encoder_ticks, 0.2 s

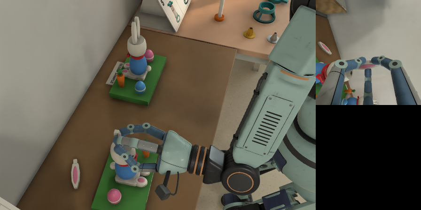R joints -38 17 130 56 -82 12, 497 151 224, 95 -30 0, -18 -56 81, 21, tips 0 -15 145, 14 9 144, -21 11 147. Torso joints 180. Base. Camera 434 507 807, -3 -61 -79, -100 5 0
1611,2247,3527,2685,1118,2185,21,0,-15,145,14,9,144,-21,11,147,180,0,0,2048

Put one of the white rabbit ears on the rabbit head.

1612,2257,3527,2683,1112,2194,5,-1,-10,143,9,12,143,-3,0,137,180,0,0,2048
